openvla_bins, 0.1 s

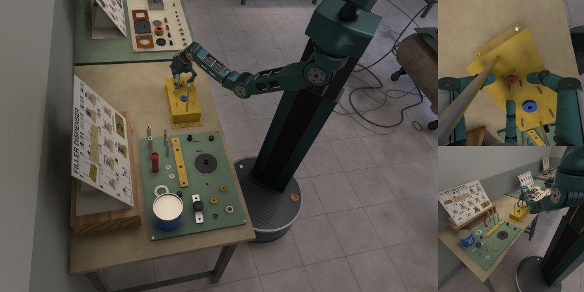R -190 -316 1597, -15 59 80, 68 65 -35, 62, tips 0 -39 146, 34 20 146, -34 20 146. Base. Camera 1974, 13 -59 -80

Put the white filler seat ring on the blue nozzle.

128 121 112 128 126 126 106 128 128 128 128 128 128 128 128 128 128 128 128
